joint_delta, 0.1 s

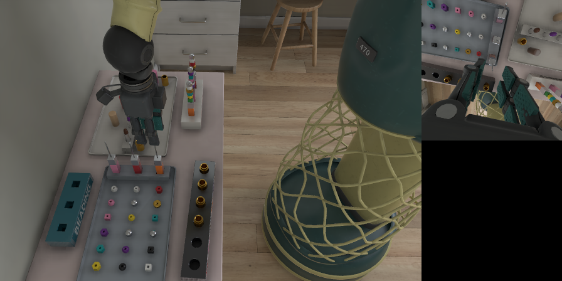R joints 137 3 21 109 -31 -34 67, 685 -61 201, -1 0 -100, -46 -89 0, 34. Torso joints 672. Camera 716 446 796, -20 -57 -79, -94 34 0

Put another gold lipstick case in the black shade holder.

R486531469494482506476500
